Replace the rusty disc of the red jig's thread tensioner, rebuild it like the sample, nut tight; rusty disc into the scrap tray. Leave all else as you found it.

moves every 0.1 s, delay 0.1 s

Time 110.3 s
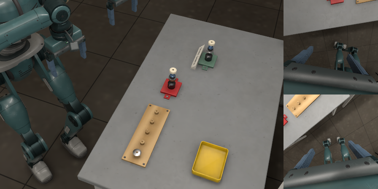C549 R438696447501600500431501428110e373654410 L480700520501600499431500428110e467646594

hold
B505500496
B516498486
B531496472
B544495461
B552494455
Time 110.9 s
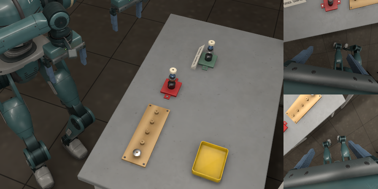C549 R439695436501600500427501432110e373654404 L485700506501600499427500432110e475646584

B554494453
B551494455
B541495462
B529496473
B514498487
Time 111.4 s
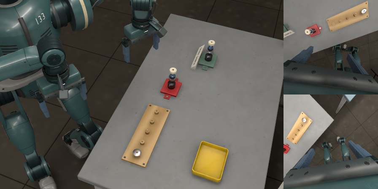C549 R441696402501600500417501445110e370654382 L498701464500600500417500445110e501646542

hold
hold
hold
hold
hold
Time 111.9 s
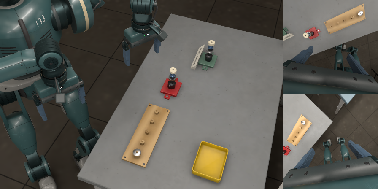C549 R440696401501600500416501446110e369654379 L498700462501600499416500446110e503646537

hold
L503501502500508500460
L506503503500517500500
L510506506500527500500
L512507508500535500500
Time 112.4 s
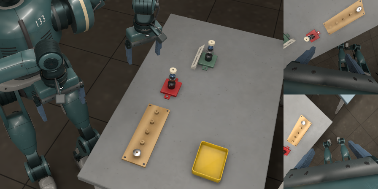C549 R440696400501600500416501446110e369654379 L500701462501600499408500462092e504648537

L514508509500540500500
L515509509500543500500
L515509509500543500500
L515508509500543500500
L515508509500543500500
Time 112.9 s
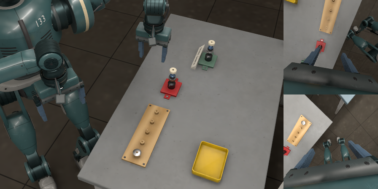C549 R440696400501600500416501446110e369654379 L508706467500600499408500538070e507660542

L515509509500543500500
L516509510500541499500
L517510510500539499500
L518511511501540500500
L519512511501543500500
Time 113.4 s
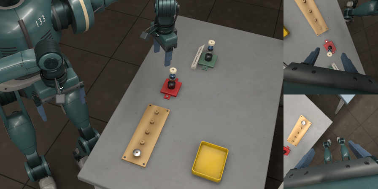C549 R440696400501600500416501446110e369654379 L517711473500600499462501593070e508673546

L518512510500544500500
L515512510500543500500
L512511508500543499500
L511510506500542500500
L508509505500538500500e498507503
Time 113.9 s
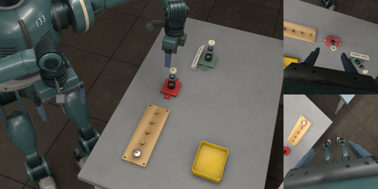C549 R440696400501600500416501446110e369654379 L526718478500600500543500590070e508685547

L506507504500531500500e498506503
L503505502500521500500
L503505501500512499500
L502510501
L501513501500501500500
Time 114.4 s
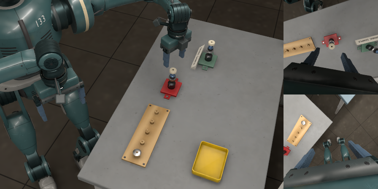C549 R440696400501600500416501446110e369654379 L529722480500600500577500564070e507689548

L501509501
L500504500
L500501500
hold
hold
hold
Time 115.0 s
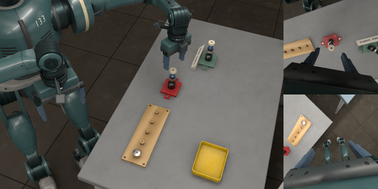C549 R440696400501600500416501446110e369654379 L529725480500600500577500564070e506692549

hold
L500501500500503500470
L500503501500506500500
L500505501500508500500
L500505501500509500500
L500505501500509501500
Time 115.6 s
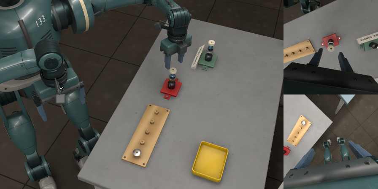C549 R440696400501600500416501446110e369654379 L529727480500600500583500556047e506693549

L500505501500509501500
L500504501500508500500
L500504500500506500500
L500509500500503500500
L500514501
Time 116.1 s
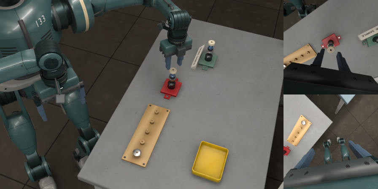C549 R440696400501600500416501446110e369654379 L529729481500600500590500544040e506695549

L500516501
L500515500e498501503
L500509500e499496503
L500503500e500495502
Le500497501
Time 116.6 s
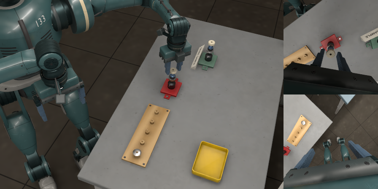C549 R440696400501600500416501446110e369654379 L529736481500600500590500544040e505696550

hold
L500500500500500500460
L500500500
hold
hold
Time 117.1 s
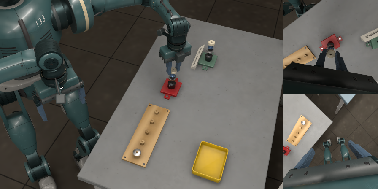C549 R440696400501600500416501446110e369654379 L529736481500600500590500544027e505696550

hold
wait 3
L500499500500477500500
L500499500500454499500
L500498500500447499500
L500498500500445499500e500499500
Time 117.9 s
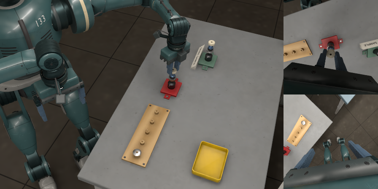C549 R440696400501600500416501446110e369654379 L529736481500600500570500572026e504696550

L500497500501445499500
L500497500501446499500
L500497500501446499500
L500497500501445499500
L500497500500445499500
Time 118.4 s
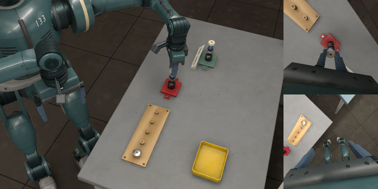C549 R440696400501600500416501446110e369654379 L529736481500600500473500596026e504697550

L500497500500445500500
L500497500500446500500e501498499
L500497500501446499500
L500497500501446499500
L500497500500445499500e500499501
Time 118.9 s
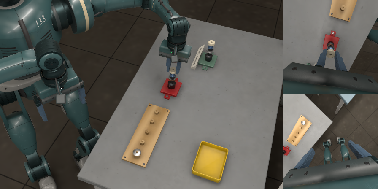C549 R440696400501600500416501446110e369654379 L529736481500600500403500525026e504698550

L500497500500445499500e501493501
L500497500500446499500
L500497500500445499500e500498501
L500497500501445499500
L500497500501446499500
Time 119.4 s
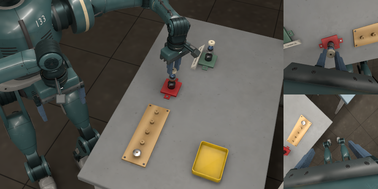C549 R440696400501600500416501446110e369654379 L529736481500600500430499429026e504697550

L500497500500445499500
L500497500500445499500
L500497500500445499500
L500497500500445499500e501499498
L500497500501446500500e501493502
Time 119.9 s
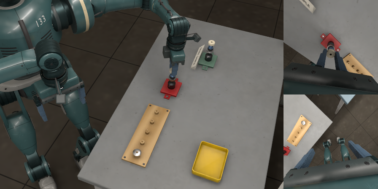C549 R440696400501600500416501446110e369654379 L529736481500600500526500404026e504699550

L500497500500446500500e501489502
L500497500500446499500
L500497500501445499500
L500497500501449499500
L500497500500469499500
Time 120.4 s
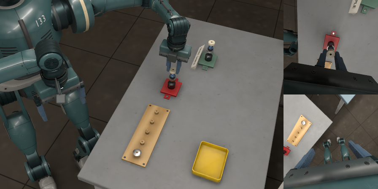C549 R440696400501600500416501446110e369654379 L529736481500600500597500474026e504697550

L500497500500489500500
hold
hold
L500497500500500500510
L500497500500500500507
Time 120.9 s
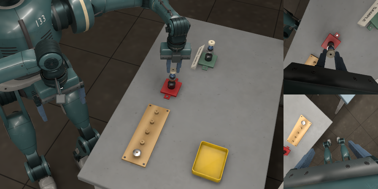C549 R440696400501600500416501446110e369654379 L529736481500600500600500502026e504698550

hold
hold
L500501500500504500500
L500501500500523500500
L499501500500544500500
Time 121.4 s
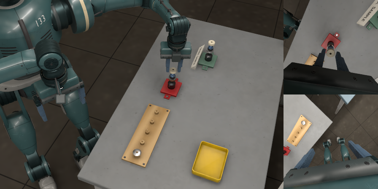C549 R440696400501600500416501446110e369654379 L529735481500600500600500500033e505697550

L499501500500553500500
L500501500500554501500e500495503
L500501501500554501500
L500501500500555501500
L500501500500554500500
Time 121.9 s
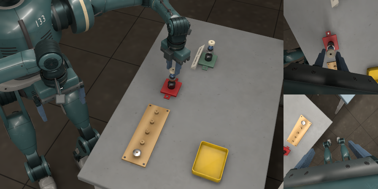C549 R440696400501600500416501446110e369654379 L529736481500600500558500419033e505696550

L500501500500554500500
L500500500500554501500
L500500500500554501500
L500500500500555500500e500497501
L500500500500554500500
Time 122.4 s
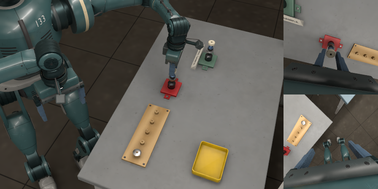C549 R440696400501600500416501446110e369654379 L529736481500600500459500409033e505696550

L500500500500554501500
L500500500500555501500
L500500500499554501500
L500500500499554500500
L500500500500554500500
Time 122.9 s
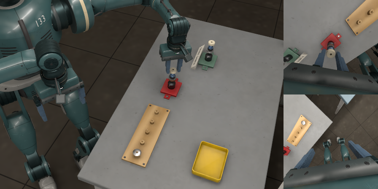C549 R440696400501600500416501446110e369654379 L529736481500600500401500489033e505695551

L500500500500555500500e501494500
L500500500500554500500
L500500501500554500500
L500499500500554500500
L500500500500554501500
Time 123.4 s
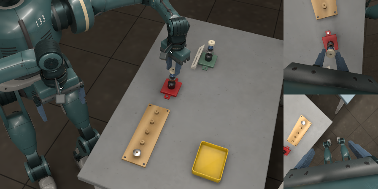C549 R440696400501600500416501446110e369654379 L529736481500600500440500580033e504694551

L500500500500554501500
L500500500500555500500
L500500500500554500500
L500500500500554501500
L500500500499554501500e500496501
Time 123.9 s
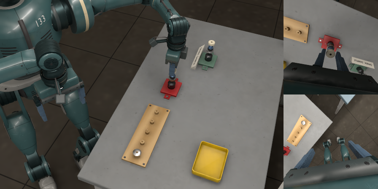C549 R440696400501600500416501446110e369654379 L529736481500600500539500592033e505694551

L500500500499551500500
L500500500500531500500
L500500500500510500500
L500500500
L500500500500500500467
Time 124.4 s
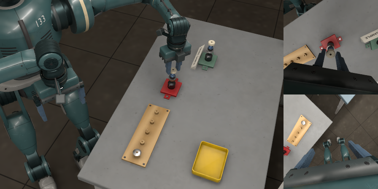C549 R440696400501600500416501446110e369654379 L529736481500600500589500546033e505693551

hold
hold
hold
L500500500500496500500
L500499500500477500500
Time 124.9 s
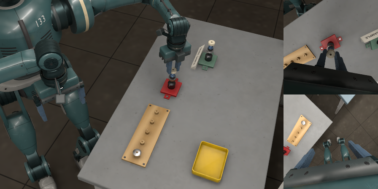C549 R440696400501600500416501446110e369654379 L529736481500600500589500546026e505693551

L500499500500456500500
L501498500500447499500
L501498500500446499500
L501497500501446499500
L501497500501445499500
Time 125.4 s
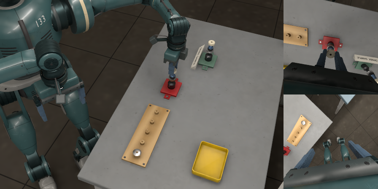C549 R440696400501600500416501446110e369654379 L529736481499600499532501595026e504694551

L501497500501445499500e501498499
L501497501501445499500
L501497501501446499500e501497499
L501497501501446499500
L501497501501445499500
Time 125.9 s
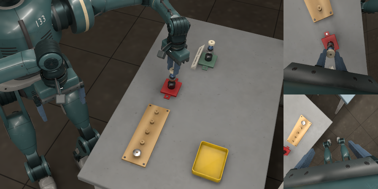C549 R440696400501600500416501446110e369654379 L529736480499600499434500575026e504695551

L501497501501445499500
L500497501501446500500e501495500
L500497501501446500500
L500497501501446500500
L500497501501445500500
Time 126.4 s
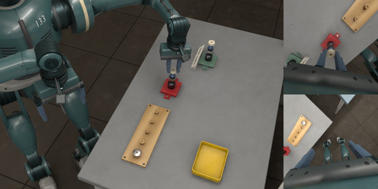C549 R440696400501600500416501446110e369654379 L529736480500600499402500482026e504695551

L500497501501445500500
L500497501501445500500
L499497501501445500500
L499497501501446500500e501497499
L499497501501446500500
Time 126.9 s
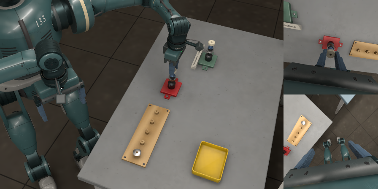C549 R440696400501600500416501446110e369654379 L529736481500600499467499406026e504696551

L499497501501445499500
L499497500501445499500
L499497500501445500500
L499497500500446500500e501497499
L499497500500446500500
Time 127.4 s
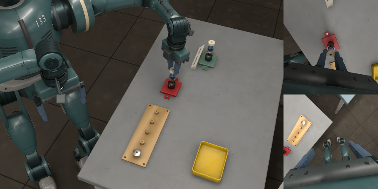C549 R440696400501600500416501446110e369654379 L529736481500600500565500424026e504697550

L500497500500446500500
L500497500501449500500
L500497500501468500500
L500497500500489500500
hold
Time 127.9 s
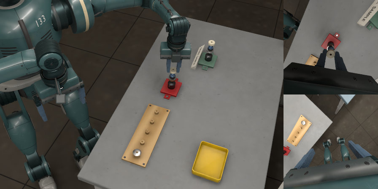C549 R440696400501600500416501446110e369654379 L529736481500600500600500503026e504697550

hold
L500497500500500500510
L500497500500500500507
hold
hold
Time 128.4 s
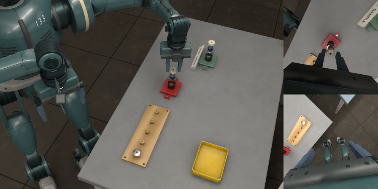C549 R440696400501600500416501446110e369654379 L529735481500600500600500505033e504697550

L500501500500513500500
L499501500500535500500
L499501500500549500500
L500501500500554501500e501495500
L500501500500555501500
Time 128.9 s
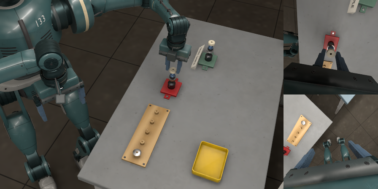C549 R440696400501600500416501446110e369654379 L529735481500600500588500452033e504697550

L500501500500555500500
L500501500499554500500
L500501500500554501500
L500501500500555501500e501494501
L500500500500554500500
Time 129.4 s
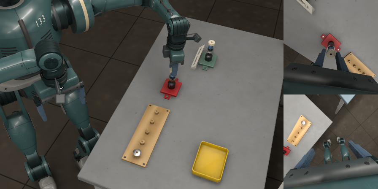C549 R440696400501600500416501446110e369654379 L529736481500600500502500400033e504696550

L500500500500554500500
L500500500500555501500
L500500500500555501500
L500499500500554500500
L500500500499554500500
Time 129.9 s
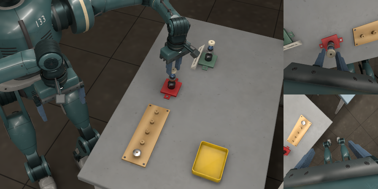C549 R440696400501600500416501446110e369654379 L529736481500600500415500448033e505695551

L500500500500555501500e500497501
L500500500500555501500
L500500500500555500500
L500500500500554500500
L500500500500554500500
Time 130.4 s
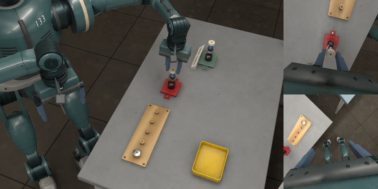C549 R440696400501600500416501446110e369654379 L529736481500600500412500548033e505695551

L500500500500554501500e500498501
L500500500500555501500
L500500500499555500500
L500500500499554500500e500498500
L500500500500554500500
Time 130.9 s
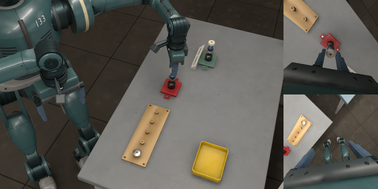C549 R440696400501600500416501446110e369654379 L529736481500600500497500600033e505695551

L500500500500555500500
L500500500500555501500
L501500500500554501500
L501500500500542500500
L500500500500520500500
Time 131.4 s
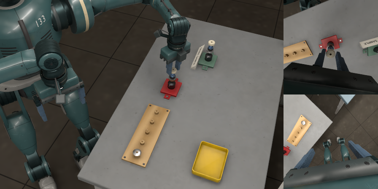C549 R440696400501600500416501446110e369654379 L529736481500600500584500555033e505693551

hold
hold
L500500500500500500467
hold
hold
hold
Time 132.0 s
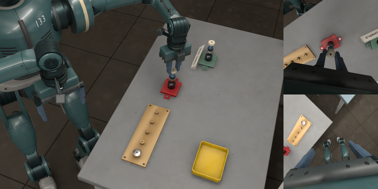C549 R440696400501600500416501446110e369654379 L529736481500600500589500546027e505693551

L500499500500487500500
L500499500500465499500
L500498500500450499500e500499500
L500498500500446499500
L500497500501446499500
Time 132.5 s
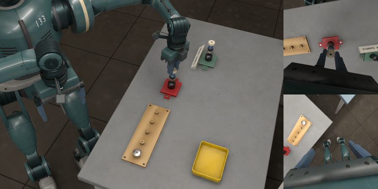C549 R440696400501600500416501446110e369654379 L529736481500600500560501580027e505694551

L500497501501446499500
L500497501501445499500
L500497501501445499500e501497499
L500497500501445499500
L500497501501445499500
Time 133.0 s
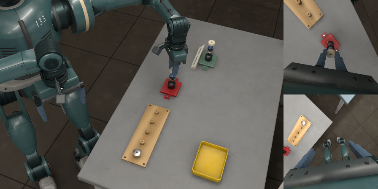C549 R440696400501600500416501446110e369654379 L529736481500600500461500592027e505694551

L500497501500445500500
L500497501500446500500
L500497501501446500500e501495500
L500497501501445499500
L500497501501445499500
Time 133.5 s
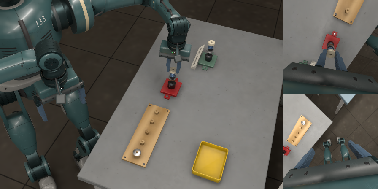C549 R440696400501600500416501446110e369654379 L529736481500600499401500512027e504695551

L500497501501445500500
L500497501500445500500
L500497501500446499500
L500497501501446500500e501496500
L500497501501446500500
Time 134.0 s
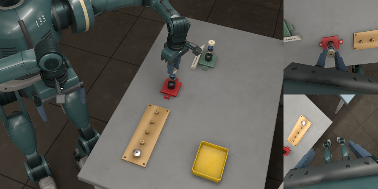C549 R440696400501600500416501446110e369654379 L529736481500600499440500420027e504696551

L500497501501445499500
L500497500501445499500
L500497500501446499500
L500497501501446499500e500498501
L500497501501445499500
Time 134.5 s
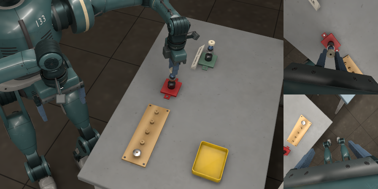C549 R440696400501600500416501446110e369654379 L529736481500600500538500408026e505696550

L500497500501445499500
L500497500500446500500
L500497500500446500500
L500497500501458499500e501497500
L500497500500480500500
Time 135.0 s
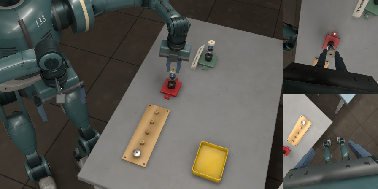C549 R440696400501600500416501446110e369654379 L529736481500600500599500486026e504697550

L500497500500494500500
hold
hold
L500497500500501500510
L500497500500501500507
